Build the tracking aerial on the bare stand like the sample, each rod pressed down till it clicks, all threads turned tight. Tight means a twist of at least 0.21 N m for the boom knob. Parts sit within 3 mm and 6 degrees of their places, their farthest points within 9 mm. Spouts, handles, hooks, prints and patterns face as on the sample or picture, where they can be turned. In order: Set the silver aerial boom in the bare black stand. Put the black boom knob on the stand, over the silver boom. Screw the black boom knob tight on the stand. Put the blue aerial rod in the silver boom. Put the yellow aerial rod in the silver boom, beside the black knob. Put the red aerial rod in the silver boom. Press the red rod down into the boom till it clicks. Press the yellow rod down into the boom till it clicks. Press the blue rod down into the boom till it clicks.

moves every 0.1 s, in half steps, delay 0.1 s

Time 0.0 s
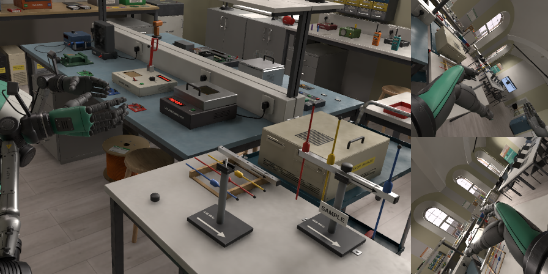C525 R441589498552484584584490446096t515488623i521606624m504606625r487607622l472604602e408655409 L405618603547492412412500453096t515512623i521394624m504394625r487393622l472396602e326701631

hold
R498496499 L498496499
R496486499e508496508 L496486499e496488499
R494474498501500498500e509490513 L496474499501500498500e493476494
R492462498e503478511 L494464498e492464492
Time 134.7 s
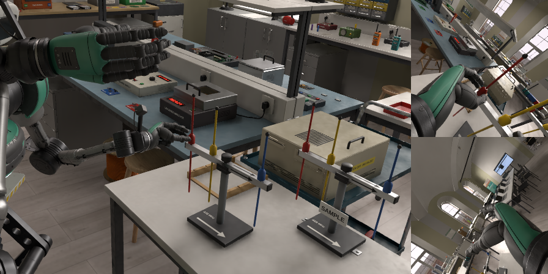C525 R473531420579484560559490420096t515488623i521606624m504606625r487607622l472604602e419617372 L488633553595523521521502402027t515474624i524432625m507431625r490457556l478459551e382662555

L484438462524520519500r500502507l500501504e525488524
L498442464526522520500t500502500r500501504l500500502
L507446469524522519500r500500503l500500502
L512448472524522519500r500500502
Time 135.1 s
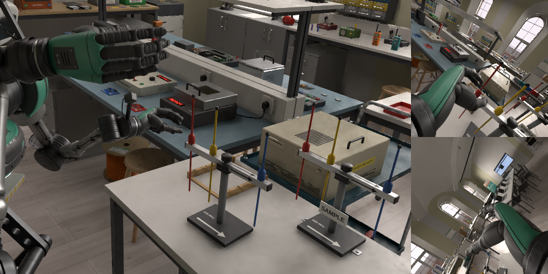C525 R473531420579484560559490420096t515488623i521606624m504606625r487607622l472604602e419617372 L485621544593534512505521402037t515479624i524427625m507427625r490459563l478460556e389659559

L515450475523522521500r500500502l501500502
L517454476525522522500
L520456481526522520500r500501501l500500502e550472516
L523456484524522519500r500501501l500500502e550470516
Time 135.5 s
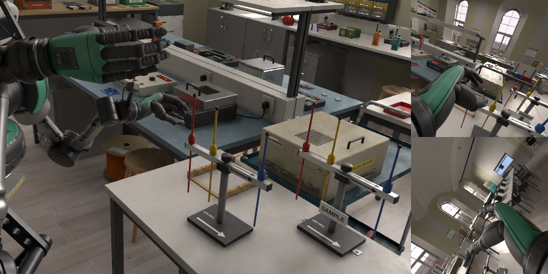C525 R473531420579484560559490420096t515488623i521606624m504606625r487607622l472604602e419617372 L488611538588547505485537408038t515479624i524427625m507427625r490459565l479461558e400655561

L524458490524522519500e546468513
L523460492524522519500e545468511
L524460494524522519500r500500501e542466512
L525462499524522519500e540462511
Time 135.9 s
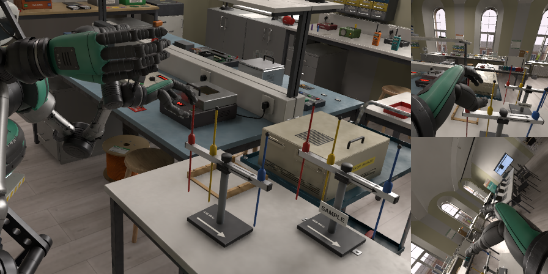C525 R473531420579484560559490420096t515488623i521606624m504606625r487607622l472604602e419617372 L493603536581559501465549420038t515479624i524427625m506427625r490459565l478461560e410648563

L524462503523522521500e536460514
L523464506523522521500
L524466511524520519500
L525470515524520519500
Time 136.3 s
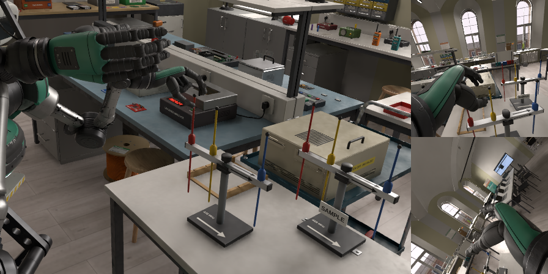C525 R473531420579484560559490420096t515488623i521606624m504606625r487607622l472604602e419617372 L498595537570571500445554437038t515479624i524427625m507427625r490459566l478461560e418639566

L523470521524522519500
L523470527524522519500
L522474531524522519500
L521480537524522519500
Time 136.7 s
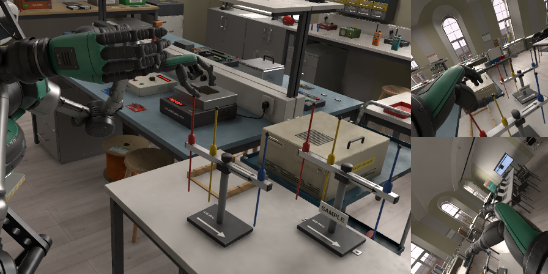C525 R473531420579484560559490420096t515488623i521606624m504606625r487607622l472604602e419617372 L503589542559581504428554457038t515479624i524427625m506427625r490459566l478461560e422630570

L517490542524522519500
L514502546522520519500
L511524543515514513500
L506544531509506507500
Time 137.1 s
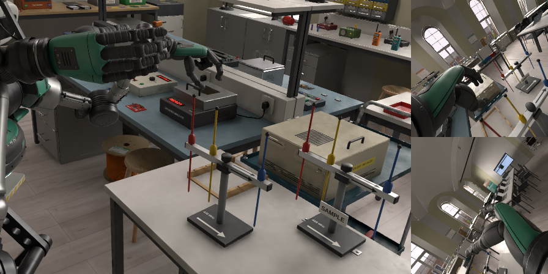C525 R473531420579484560559490420096t515488623i521606624m504606625r487607622l472604602e419617372 L506589551548587510416549477038t515479624i524427625m506427625r490459566l478461560e420625575

L501538517
L499516504500500500500
hold
L500498500
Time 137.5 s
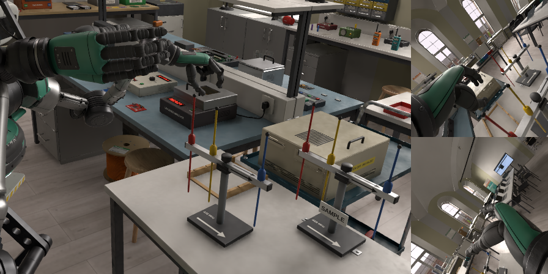C525 R473531420579484560559490420096t515488623i521606624m504606625r487607622l472604602e419617372 L506595554546588511414547480038t515479624i524427625m506427625r490459566l478461560e417628577

hold
Lt509495501i501492501m500497501
Lt537478495i502469498m500484503r500502510l500500502
Lt551457480i503446485m499450497r497482543l498496524
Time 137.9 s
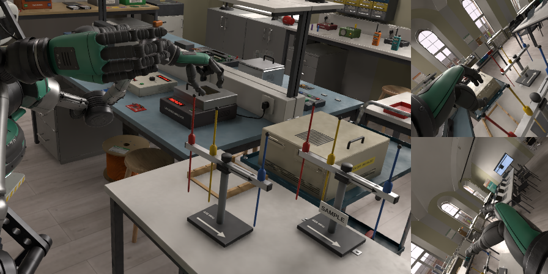C525 R473531420579484560559490420096t515488623i521606624m504606625r487607622l472604602e419617372 L507595554546588511414547480039t521477625i524421626m507424626r490460567l478461560e417628577

Lt541442463i502449478m498433483r493432550l490467544
Lt505438456i500467480m498447477r493400519l485428529
Lt488457468i500486488m499476484r496422491l484425501
Lt489482486i500493493m499490491l488455485
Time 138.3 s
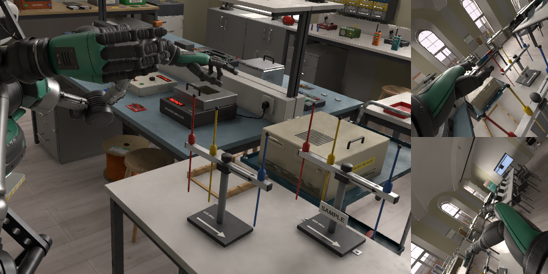C525 R473531420579484560559490420096t515488623i521606624m504606625r487607622l472604602e419617372 L507595554546588511414547480033t569408582i526363604m505355610r483378615l467408604e417628577

Lt491495498i501494494m500494494r500490491l497486490
L500502500t496498499m500495495r500493493l499495494
L501524498t496498500
L500554500t499499499i500499498l499497496
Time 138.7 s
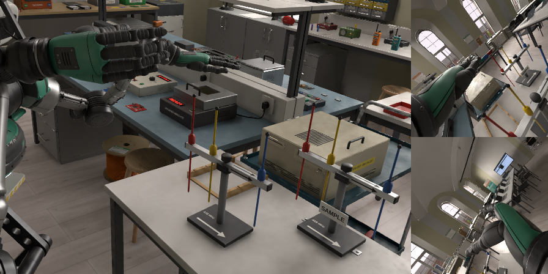C525 R473531420579484560559490420096t515488623i521606624m504606625r487607622l472604602e419617372 L507595554546588511414548480030t557397575i527356597m505347602r483357599l461380588e416629577

L501576502
L502584501
L502574501i500499498
L500556500
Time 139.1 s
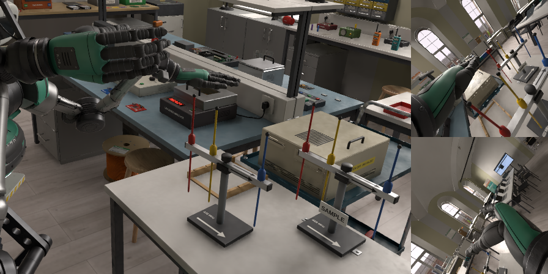C525 R473531420579484560559490420096t515488623i521606624m504606625r487607622l472604602e419617372 L507612554546588511414547480029t556396574i527358599m505347602r483356598l460378585e407637578

L501532498
L501512498
hold
hold
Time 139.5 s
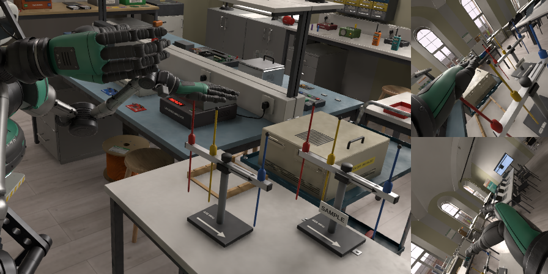C525 R473531420579484560559490420096t515488623i521606624m504606625r487607622l472604602e419617372 L507617554546588511414548480029t556396574i527359600m505347602r483356598l460378585e405639578

L500500500
L501504502
L501508502
L502510501
L504510501
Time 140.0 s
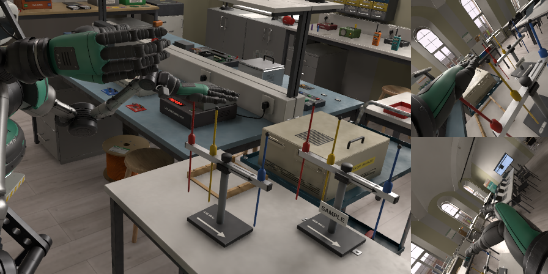C525 R473531420579484560559490420096t515488623i521606624m504606625r487607622l472604602e419617372 L508619555546588511414548480029t556396574i527359600m505347602r483356598l460378585e404639578

L504510501
L501508502
L503510503
L503514503
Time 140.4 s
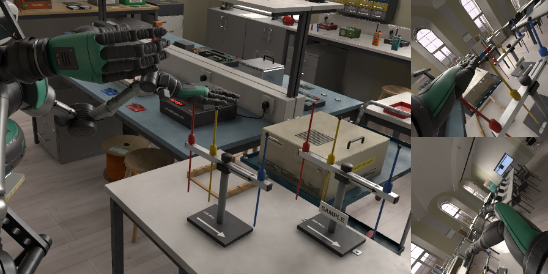C525 R473531420579484560559490420096t515488623i521606624m504606625r487607622l472604602e419617372 L508620555546588511414548480029t556396574i527359600m505347602r483356598l460378585e404640578

L506518502
L506522502
L508524502
L507528504
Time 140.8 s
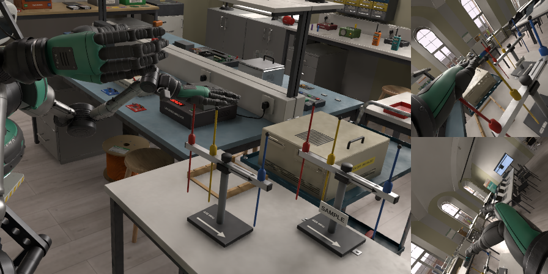C525 R472531419579484560559490420096t515488623i521606624m504606625r487607622l472604602e419617372 L508620555546588511414547480029t556396574i527359600m505347602r483356598l460378585e404639577

L509532505
L503502503500500500500
hold
hold
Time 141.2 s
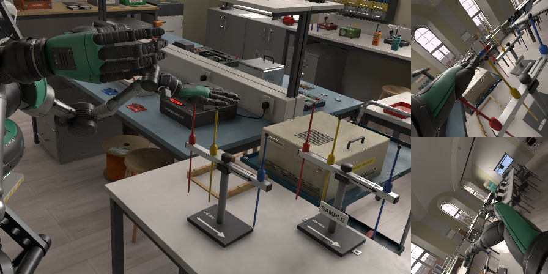C525 R473531420579484560559490420096t515488623i521606624m504606625r487607622l472604602e419617372 L509620555544589512413546480029t556396574i527359600m505347602r483356598l460378585e405639577

hold
hold
hold
hold
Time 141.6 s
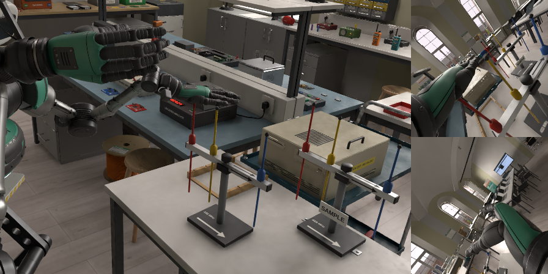C525 R473531420579484560559490420096t515488623i521606624m504606625r487607622l472604602e419617372 L509620555545588512414547480029t556396574i527359600m505347602r483356598l460378585e405639577

L507472496499500498500
L514446485497500495500
L535448458
L554470432
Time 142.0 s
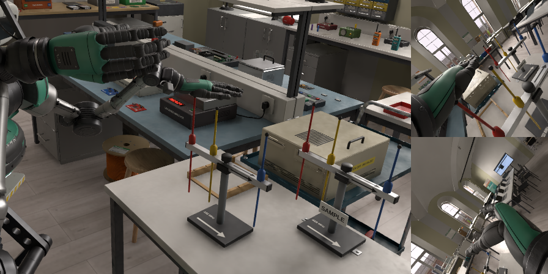C525 R473531420579484560559490420096t515488623i521606624m504606625r487607622l472604602e419617372 L513613551547588511415548479029t556396574i527359600m505347602r483356598l460378585e412637574

L563498424
L557524431
L535544458
L513548485
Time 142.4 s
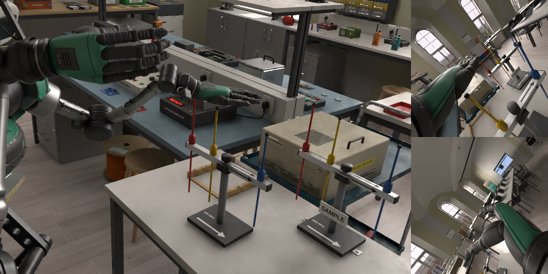C525 R473531419579484560559490420096t515488623i521606624m504606625r487607622l472604602e419617372 L524616538546588511415548479029t556396574i527359600m505347602r483356598l460378585e421636564

L501534498
hold
L500500500
hold
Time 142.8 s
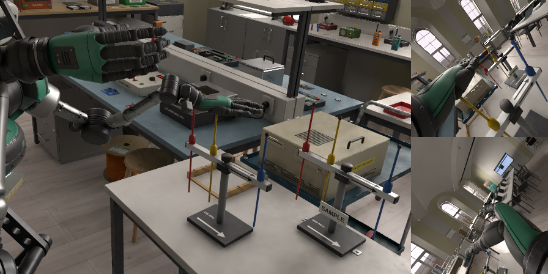C525 R473531420579484560559490420096t515488623i521606624m504606625r487607622l472604602e419617372 L524620537547588511415548479029t556396574i527359600m505347602r483356598l460378585e420638564

hold
L499504502
L501508502
L502510501
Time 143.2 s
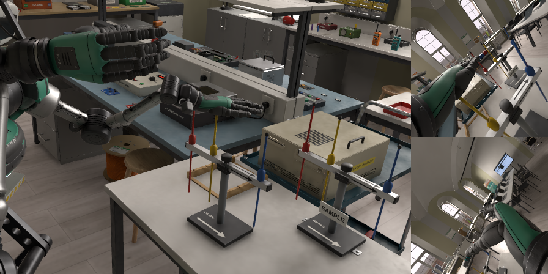C525 R473531420579484560559490420096t515488623i521606624m504606625r487607622l472604602e419617372 L525621538547588511415548479029t556396574i527359600m505347602r483356598l460378585e419638564

L502510501
L502510501
L504514501
L504518501
